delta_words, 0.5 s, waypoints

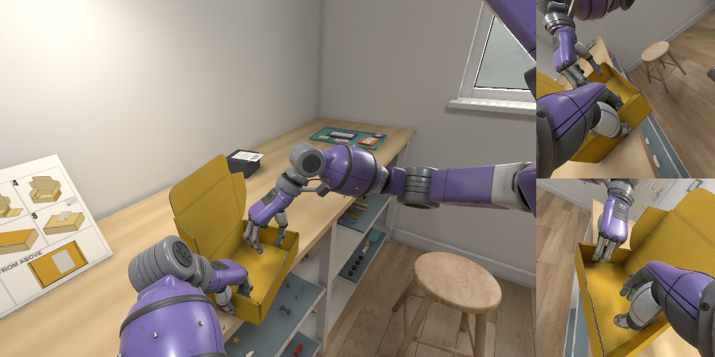R -18 443 528, 0 100 0, -94 0 -35, 34, tips 15 22 125, 24 71 126, 6 71 125, -10 40 66. L -90 482 382, -1 100 3, -60 2 -80, 5, tips 13 -46 123, 23 -68 124, 6 -64 123, -10 -43 53. Base. Camera 516, -2 45 89, 100 4 0

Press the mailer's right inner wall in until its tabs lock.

R right 51 up 16 away 25 ccw 27 close 1t501500499i500500499m500500499r500500500 L right 1 down 19 near 4 tipnear 2 tipright 1 close 5t504483493i500503499m500505498r500500502 B500500500
